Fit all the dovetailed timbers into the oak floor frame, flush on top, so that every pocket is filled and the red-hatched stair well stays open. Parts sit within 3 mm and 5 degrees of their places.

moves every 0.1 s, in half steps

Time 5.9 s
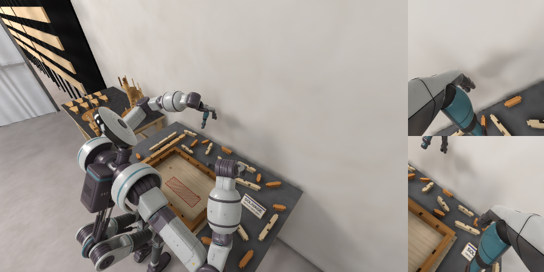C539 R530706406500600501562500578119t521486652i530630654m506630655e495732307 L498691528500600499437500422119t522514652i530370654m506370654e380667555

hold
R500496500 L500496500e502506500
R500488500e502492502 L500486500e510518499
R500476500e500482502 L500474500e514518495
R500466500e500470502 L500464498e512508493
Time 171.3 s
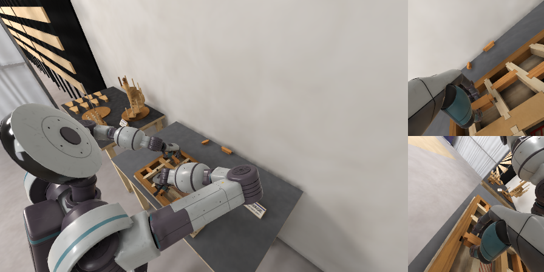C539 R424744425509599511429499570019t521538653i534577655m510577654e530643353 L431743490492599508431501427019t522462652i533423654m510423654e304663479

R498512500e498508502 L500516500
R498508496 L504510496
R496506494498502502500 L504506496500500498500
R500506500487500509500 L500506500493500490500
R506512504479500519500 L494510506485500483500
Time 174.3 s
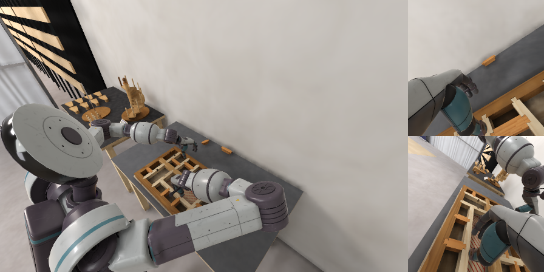C539 R453738413499600501449499586033t521531653i534585654m509585655e541630322 L462739499501600499431500427079t521492653i534392655m509392654e329666485

R594488459500524500500 L603498527t500511500i500489500m500489500e604512507
R596490459500524500500e512510378 L605500527502500500500t500511500i500490500m500489500e602512503
R598490459498524498500e506518378 L607500528t500508501i500491500m500490500e604510499
R598492457498522498500e500526378 L605502527t500510499i500491499m500490500e604510495
R596488459500522498500 L605500529t500508499i500493499m500492500e603506489
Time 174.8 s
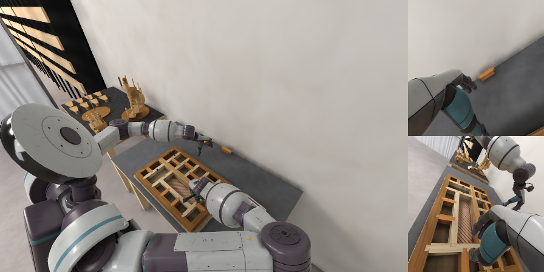C539 R476735402499600501467499594033t521532653i534585654m509585655e544632289 L488739505500600499431499427110t521507653i534377655m509377654e357669486

R594490459500524500500e488518389 L603502529i500495499e605506483
R596488461500524500500e482522393 L605502531502498498500e607504478
R598492457498524500500e479514405 L601514527m500499500e606508471
R598490457498524500500e476502417 L587532523e594516469
R596488459500524498500e476498425 L567550520
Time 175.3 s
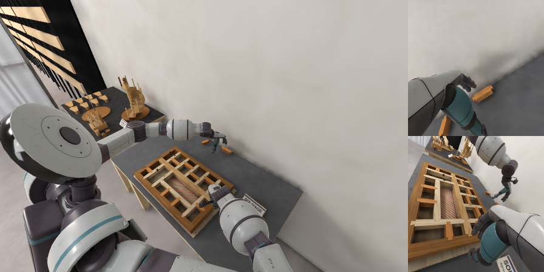C539 R506732389499600501491499600033t521532653i534585654m509585655e539635261 L518742513500600498432499427119t521514651i534370654m509370654e386670479

R596490459500524498500 L535554514
R596488461500524498500 L510538507
R594488461498524500500 L498520504
R594488459498524500500
R594490461500524498500
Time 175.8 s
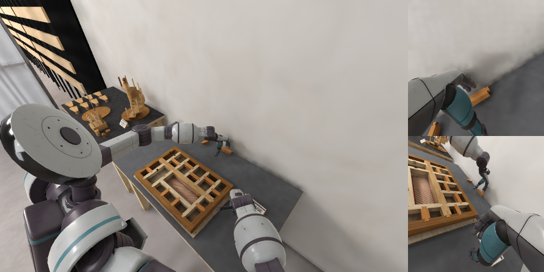C539 R532729378499600501514499599033t521532653i534585654m509585655e532637244 L523750515501600499432500427119t521514652i534370654m509370654e392675476

R586492462500522498500
R564494471498516500500
R541494484498510498500
R518498495
hold
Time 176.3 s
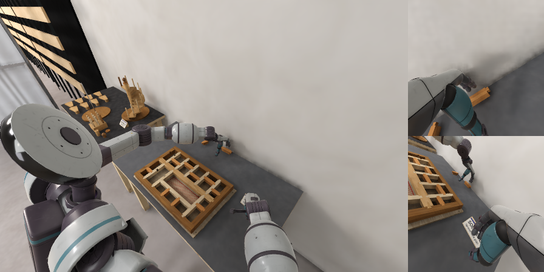C539 R547727371500600501526499596033t521532653i534585654m509585655e529639238 L523750515501600500432500427119t521514652i534370654m509370654e392675476

R500500500500500500500
hold
hold
hold
hold
L502508500
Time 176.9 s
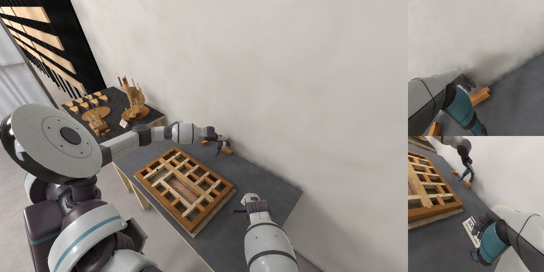C539 R547727371500600501526499596033t521532653i534585654m509585655e529639238 L523750515501600499432500427119t521514652i534370654m509370654e392675476

L504514500
L504520500
L502520500
L500524500
L500524500
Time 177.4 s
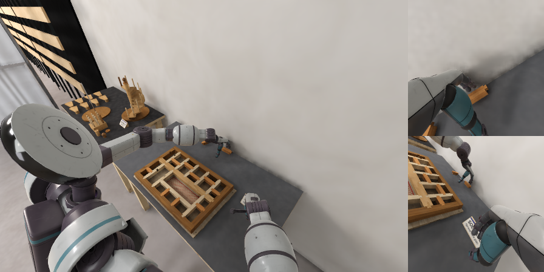C539 R547727371500600501526499596033t521532653i534585654m509585655e529639238 L523755515501600499432500427119t521514652i534370654m509370654e393678475

L500524500
L500522500
L500516500
L498512500e504498498
L494506496
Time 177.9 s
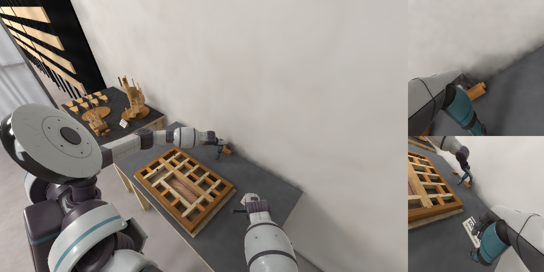C539 R547727371500600501526499596033t521532653i534585654m509585655e529638238 L523760515501600499432500427119t521514652i534370654m509370654e394680473

L491502489
L489502487
L489500489
L491498487
L491500489
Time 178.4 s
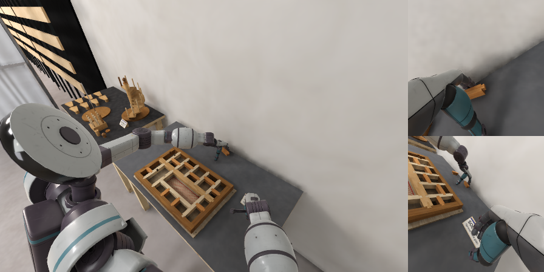C539 R547727371500600501526499596033t521532653i534585654m509585655e529638238 L521761512501600500432500427119t521514652i534370654m509370654e391680475

L494500494500500502500
hold
hold
hold
L502498502t500493502i500506501m500503500
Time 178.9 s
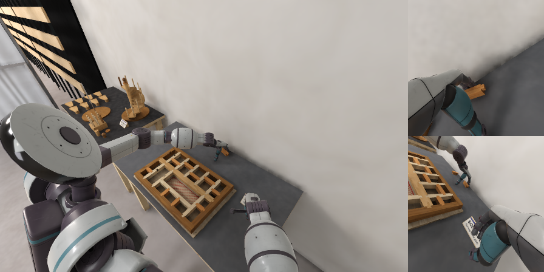C539 R547727371500600501526499596033t521532653i534585654m509585655e529638238 L520761511500600500432500427119t521514652i534370654m509370654e390680475

L504498504t500489502i500510501m500507500
L504498506t500487501i500511500m500510500
L504500504t500490500i500510500m500511500
L504500504i500510500m500511500
L504500504i500510500m500511500
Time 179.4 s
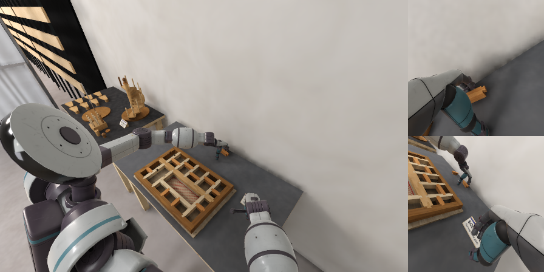C539 R547727371500600501526499596033t521532653i534585654m509585655e529638238 L521760513500600500432500427090t522497654i534389655m509386654e391680474

L504498504t500513498i500510500m500510500
L506498504i500510500m500510500
L506498504i500511500m500511500
L504500504i500511500m500511500
L504500504i500511500m500511500
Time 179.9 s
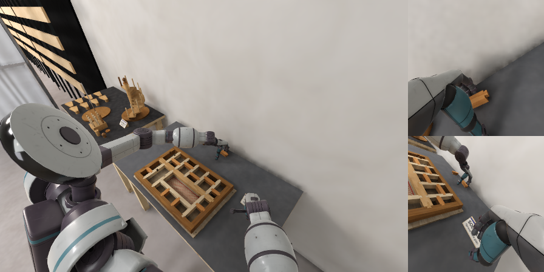C539 R547727371500600501526499596033t521532653i534585654m509585655e529638238 L522760514500600499432500427085t521510653i534406655m509403655e393679474

L504500504i500511500m500511500
L504498504i500505500m500511500
L504498504i500504500m500505500
L504500504t500498501i500501500m500500499
L504500504t500492502i500504499m500501499
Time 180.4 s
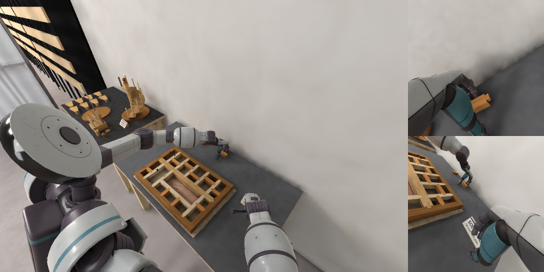C539 R547727371500600501526499596033t521532653i534585654m509585655e529638238 L523760515500600499432500427075t521509653i534414655m509413654e394679473

L504500506t500499500i500501500m500502500
L504498506t500498499
L504500504t500497499
L504498504t500492499
L504498504t500490500
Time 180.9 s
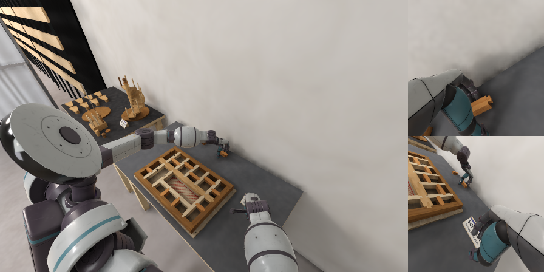C539 R547727371500600501526499596033t521532653i534585654m509585655e529638238 L524760516500600499432500427066t522501653i534415655m509415654e396679473

L506498504t500490500
L506500502t500490500
L504500504t500489500
L504500504t500489500
L504498504t500489500
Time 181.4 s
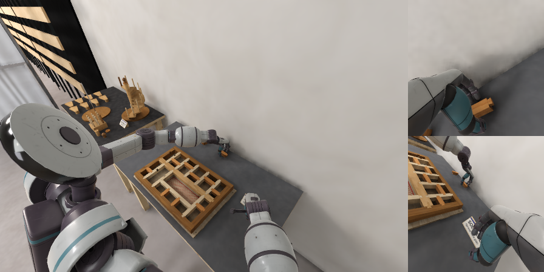C539 R547727371500600501526499596033t521532653i534585654m509585655e529638238 L526759517500600499432500427048t522483653i534415655m509415654e398679472

L504498504t500489500
L504498506t499489500
L504500506t500495500i500502500m500502500
L504500504t501488498i499507499m500506499
L506498504t500498500i500499500m500499500
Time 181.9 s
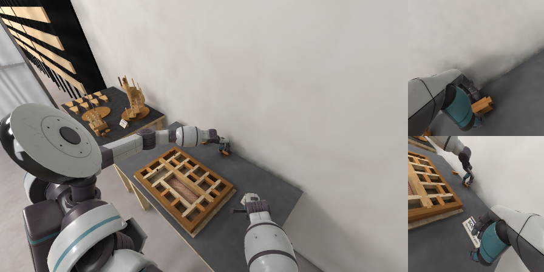C539 R547727371500600501526499596033t521532653i534585654m509585655e529638238 L527759519500600499432500427029t522468653i533419654m509419654e399679471

L506498504t500498500i500499500m500499500
L504498504i500496501m500497501
L502500504i500499500
hold
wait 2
Lt499497500i500503500m500504500
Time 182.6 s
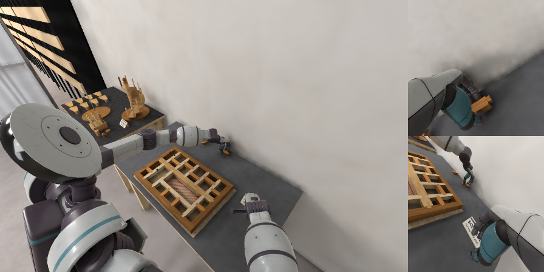C539 R547727371500600501526499596033t521532653i534585654m509585655e529638238 L527759520500600499432500427033t522469653i533416654m509415655e400679470

L500500498t499493500i500504500m500506500
L498500498t500495500i500505500m500506500
L498500498t500496500i500505500m500506500
L498500498t500496500i500505500
Lt500497499i500501500m500502499
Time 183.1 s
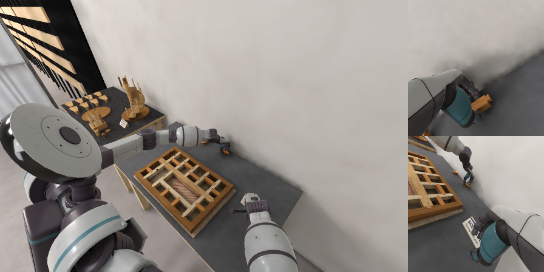C539 R547727371500600501526499596033t521532653i534585654m509585655e529638238 L527759519500600500432500427021t521464653i534422655m509423655e400679471

Lt501488496i499504498m500505497
L500500500t502480494i499508497m499509496
L500498500t502482495
L500494500t502482495i499509497m499510496e498490506
L500482500
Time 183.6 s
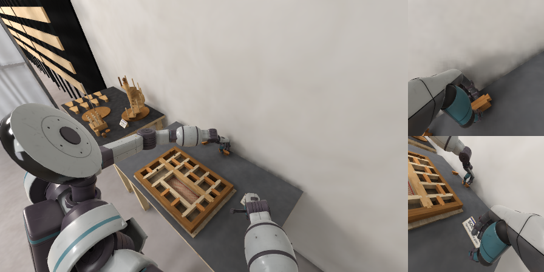C539 R547727371500600501526499596033t521532653i534585654m509585655e529638238 L527758519500600500432500427019t522462653i534422654m509423654e400678471

L500466500
L502440500
L502424496
L517422475e503462510
L537438450e522468497
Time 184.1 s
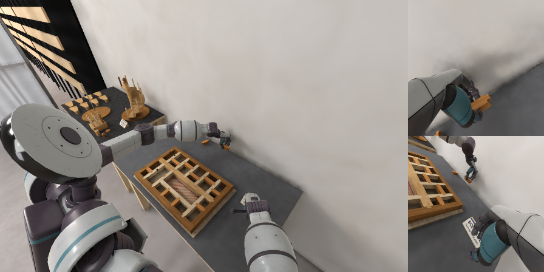C539 R547727372500600501526499596033t521532653i534585654m509585655e529639238 L528743517501600500432500426019t522462653i534422654m509423654e398671475

L554462431e541482484
L560484423e549494477
L562498421t501483495i499508498m500509496e554500471
L560498421e556500467
L560496421e556500463
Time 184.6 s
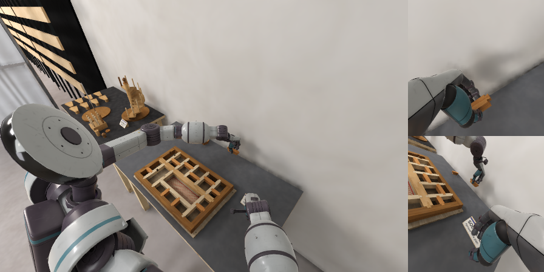C539 R547727371500600501526499596033t521532653i534585654m509585655e529639238 L544738497500600499432499427019t522462653i534422654m509423654e411669468

L560498421e556500459
L560500419e558502457
L562500419t501484496m499508497e559500453
L560500421e559500449
L560498421i499507498e559498445
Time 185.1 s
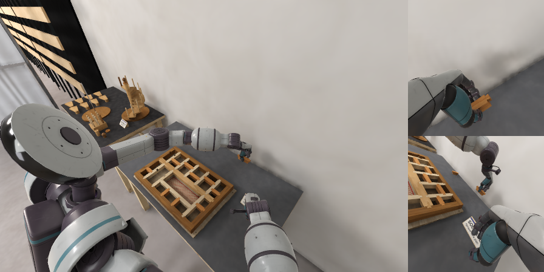C539 R547727371500600501526499596033t521532653i534585654m509585655e529638238 L559738477500600499432499427019t521462653i534422654m509423654e427669456

L560498419e559498441
L560500419e559498437
L558498423t501486496e558496433
L554498429m499507497e552496433
L541498448i499506498e539496446
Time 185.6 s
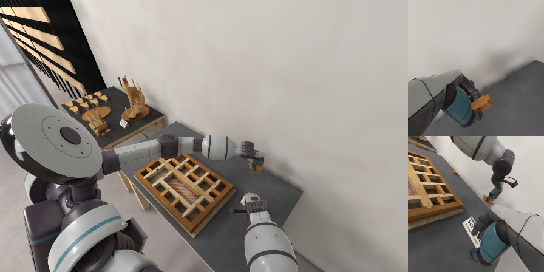C539 R547727371500600501526499596033t521532653i534585654m509585655e529638238 L575737456500600499432499427019t521462653i534422654m509423655e443668438

L524502467e524498465
L511500487502500498500
L502500496
hold
hold
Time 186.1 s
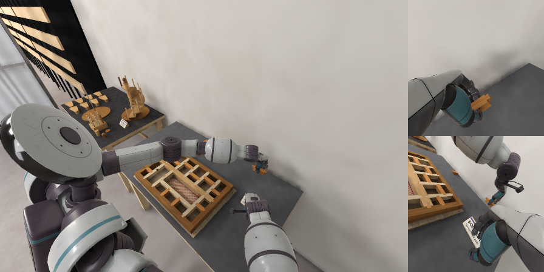C539 R547727371500600501526499596033t521532653i534585654m509585655e529638238 L579737450500600500432500427019t521462653i534422654m509423654e446668433

hold
B500502500
B501505500
B502509500
B503513500
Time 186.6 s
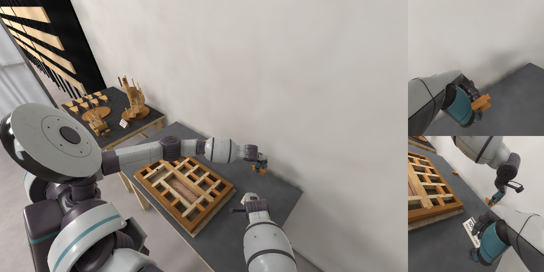C539 R546727373500600501526499596033t521532653i534585654m509585655e528638239 L578737451500600500432500427019t521462653i534422654m509423654e445668435

B503517500
B503520500
B504523500
B505526500
B506529500
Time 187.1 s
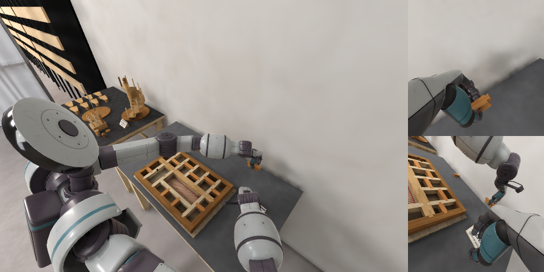C539 R539727382500600501526499596033t521532653i534585654m509585655e521638249 L571737460500600500432500427019t521462653i534422654m509423654e438668444

B506531500
L500500502 B506533500
B506535500
B507536499
B507537499
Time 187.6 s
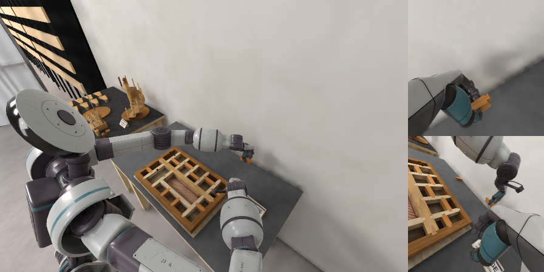C539 R528727397500600501527499596033t521532653i534585654m509585655e510638264 L561737475500600500432500427019t521462653i534422654m509423654e427668459

B507538500
B507539500
B507539500
B507538500
B507537500
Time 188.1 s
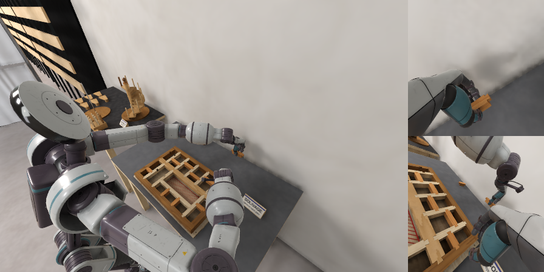C539 R516727415500600501527499596033t521532653i534585654m509585655e497638281 L548737493500600500432500427019t521462653i534422654m509423654e415668477

B507536500
B506535500
B506533500
B506531500
B505528500
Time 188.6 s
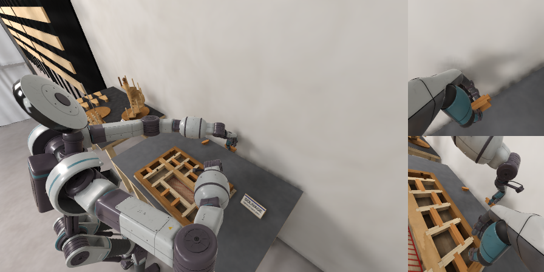C539 R505727429500600501527499596033t521532653i534585654m509585655e486638296 L538737507500600500432500427019t521462653i534422654m509423654e404668492

B505525500
B504522500
B504519500
B503516500
B502512500
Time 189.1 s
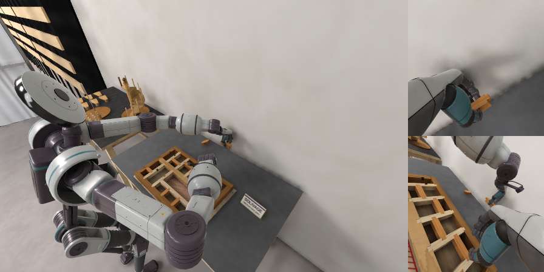C539 R498727440500600501527499596033t521532653i534585654m509585655e479638306 L530737518500600500432500427019t521462653i534422654m509423654e397668502

B501508500
B501504500
hold
hold
hold
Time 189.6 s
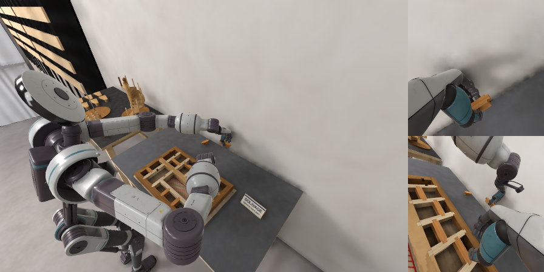C539 R497727441500600501527499596033t521532653i534585654m509585655e478638308 L529737519500600500432500427019t521462653i534422654m509423654e396668503

hold
hold
L486500493
L471500484
L443502475500500502500t500485496i499507498m500507497
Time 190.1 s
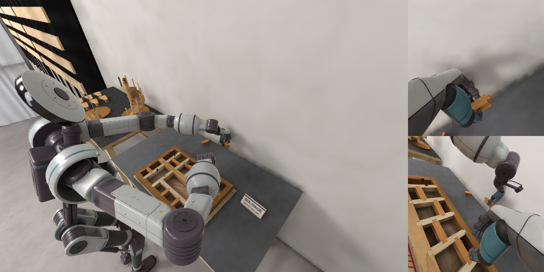C539 R497727441500600501527499596033t521532653i534585654m509585655e478638308 L526737518500600500432500427019t521462653i534422654m509423654e393669507

L422500466502500502500
L408500459e434508573
L402500455500500504500e437504565
L400502455e441506557
L400504453500500506500e443510549
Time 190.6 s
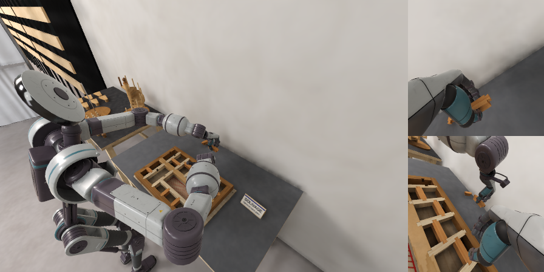C539 R496727441500600501527499596033t521532653i534585654m509585655e478638308 L502737507500600502432502427019t521462653i533422654m509423655e375672526

L402502453e448508541
L402500453500500506500e452506536
L400502455502500506500e454506532
R500500502 L400502455e456506528
R499502514500498500500 L402500455500500506500e459506524
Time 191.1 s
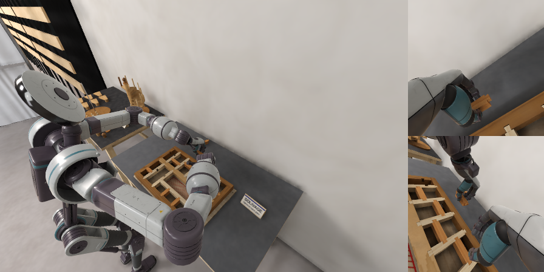C539 R496727441500600501527499596033t521532653i534585654m509585655e478638308 L478737495498600504432502427019t521462653i533422654m509423655e361674536

R498504532500494500500 L402500455500500506500e463508522
R497508560500488500500 L402502453502500506500e465510518
R496512584500482500500 L402504453e467510514
R493512598500480500500 L402500455e469508512
R493516602498480500500 L400502455502500506500e471512511
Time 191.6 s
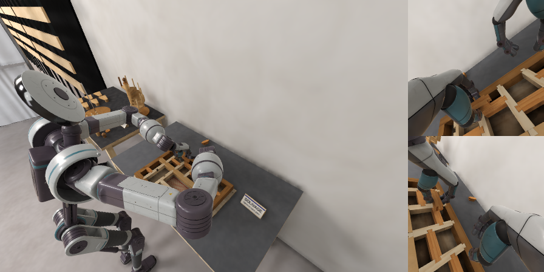C539 R495730459499600501514499599033t521532653i534585654m509585655e487635326 L448737482496600505432501427019t521462653i533422654m509423655e350676541

R493514602500480500500 L402500455e476514507
R493512602502480500500 L402500453e480514505
R493514600502480500500 L400504453502500506500e482518503
R495510604502480498500 L402502455e484520499
R495512604500480498500 L410508457502500504500e498502500
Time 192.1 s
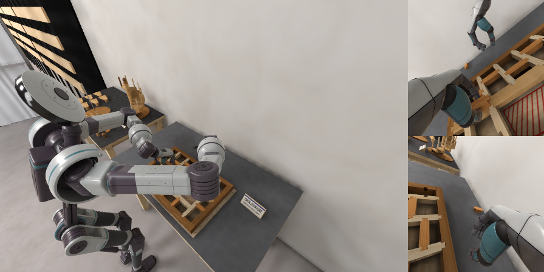C539 R494733484499600500497500600033t521532653i534585654m509585655e493635357 L424737471494600507431501427019t521462653i533422654m509423655e344681543

R493516602500480500500 L416520460e518472503
R495514602502480500500 L443524473e526458501
R495512602502478498500 L473524487e516478499
R495514602502478498500 L490516495500498504500
R493516604500480500500
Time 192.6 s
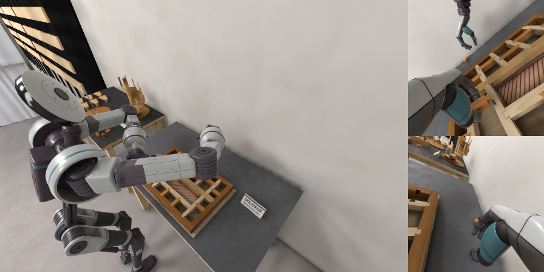C539 R492737515499600500475500597033t521532653i534585654m509585655e492645385 L408743463493599508432501427019t521462653i533422654m509423655e347676543

R493512604500480500500 L500500502500500502500
R493512604502480498500e466540608 L500500500
R495512604502480498500e458536612 Lt502486496
R495514602502482498500e450538616
R493534588500484498500
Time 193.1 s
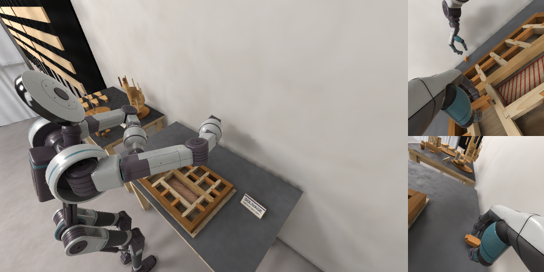C539 R490739541499600500458499591033t521532653i534585654m509585655e482657416 L408743463492599508432500427019t521462653i533422654m509423655e347676543

R496544572500486498500
R498548540
R499538512
R504518500502500496500
R502506496502500498500
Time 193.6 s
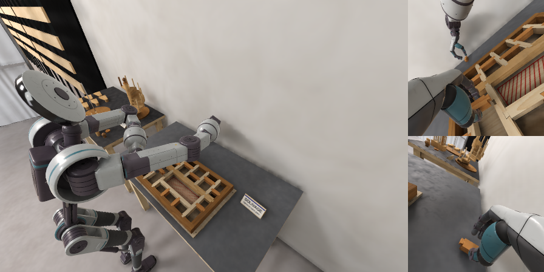C539 R490750553499600500451500587033t521532653i534585654m509585655e472666430 L408743463492599508432500427019t521462653i533422654m509423654e347676543

hold
hold
hold
R500510500 L500504500500506502500
R500520498 L498508498500510504500
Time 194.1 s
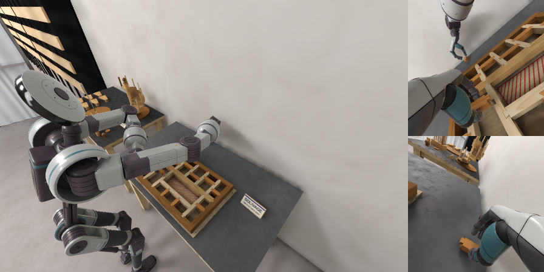C539 R490750553500600500451500587033t521532653i534585654m509585655e472667430 L408743463492599508431500427019t521462653i533422654m509423654e347676543

R500528498 L498514500
R500528500 L500514500
R498526500 L502510496
R500520500e496504502 L504506494498500498500
R500510500 L500506500491500489500
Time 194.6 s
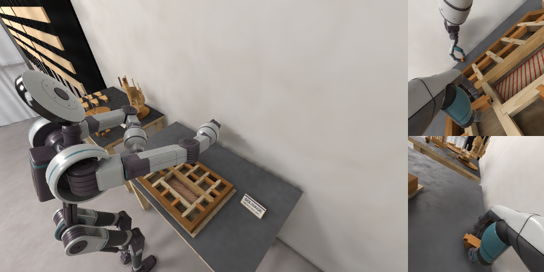C539 R490758553499600500451499587033t521532653i534585654m509585655e471671431 L409746463491599508429499430019t521462653i533422654m509423654e347677543

R500506500 L494508506483500483500
R498502502 L492510506487500487500e451502519
L496514504
L500516502
L500516500500500500500
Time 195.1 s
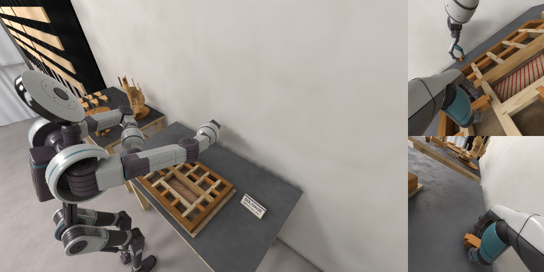C539 R490759553500600500451500587033t521532653i534585654m509585655e470671432 L408749463499600500429499430019t521462653i533422654m509423654e338679546

L500516500
L498516500
L498510500t502485495
R500500500
hold
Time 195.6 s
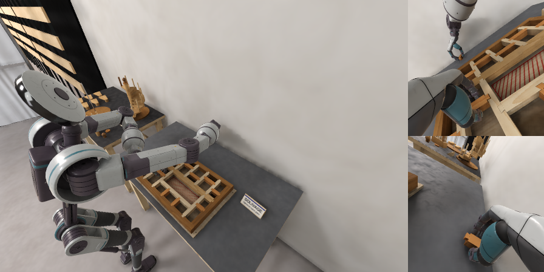C539 R490759553500600500451500587033t521532653i534585654m509585655e470671432 L408752463499600500429499430019t522461652i534422654m509423654e337681546

Lt501484496i499509498m499509497
Rt500502500i500499500m500498500 Lt501487497i499507499m500507498
Rt500505500i500495500m500495500 L500504500t500496499i500502499m500502499
Rm500495500 L500506500t500501500i500500499m500500499
Rt500504500i500495500m500495500 Li500499500m500499500
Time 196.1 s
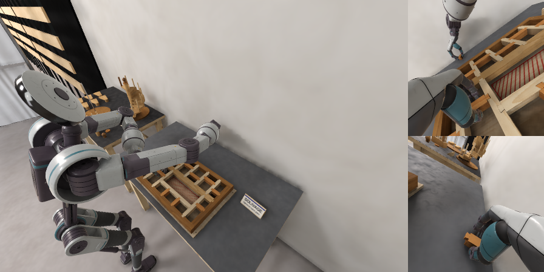C539 R490759553500600500451500587025t522535653i534581655m509581655e470671432 L408753463499600500429499430021t521463653i534421654m509422655e337681546

Rt500503500i500495500m500495500 L502500502t500501500i500499500m500499500
Rt500503500i500495500m500495500 L502498502i500499500m500499500
Rt500507498i499497499m499497498 L500494502t500503500i500497500m500497500
Rt501516495i498494498m499494497 L500482500t500504500m500496500e504486504
Rt502520494i498493497m499493496 L500468504e504476506
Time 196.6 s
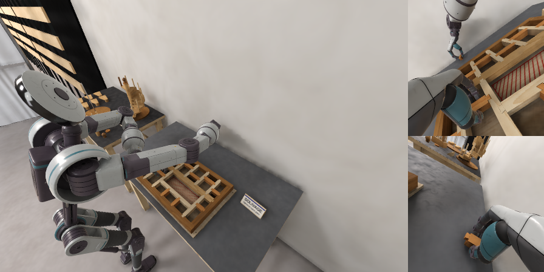C539 R490759553500600500451500587020t521538653i533578655m509578654e470671432 L408751463499600500429499430028t521466653i534418655m509418655e337680546

R500498500t502517495 L497448518500502500500i500498500m500497500e489462517
R500494500t502517495i499491497m500491497 L494438536500506500500e466448528
R500482500t502518495i499490497 L489452565500508500500t500501500e430438540
R500464502 L485476591500510500500e396438543
R498440500 L481490601500512500500e376446538
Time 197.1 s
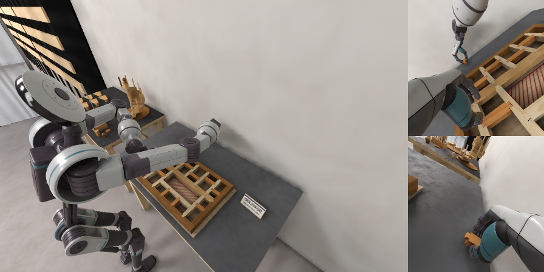C539 R490755553500600500451500587019t522538653i533578654m509578654e472668431 L406739477499600500425500434032t521468653i534416655m509415655e323666555

R496418498500498500500 L481494603500512500500e374452528
R483420487502486498500t501517495i499491498 L481498601500512500500e375454522
R465442474500472498500 L483500601498512498500e381458510
R458466470500464500500t501516496i499492498m499492497 L483498603498512498500e388460502
R455484472500462500500t501515496 L483498603500512500500
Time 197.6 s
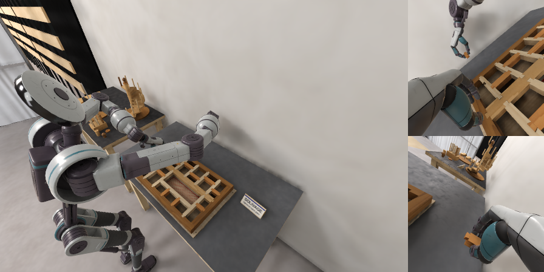C539 R483737549501600502437500577019t521538653i534577655m509578654e478658425 L401738505500600500417500444032t521468653i534416655m509415655e291653559

R453500472500462500500 L481500603500512500500
R451502471502462500500t501514496i499493498m499493497 L483498603500512498500
R454500470502462500500e502504496 L483496603500512498500e425472488
R454500470500462500500t501513496 L483498601500512498500e437470489
R453500472500462500500 L483498601498512500500e444472489
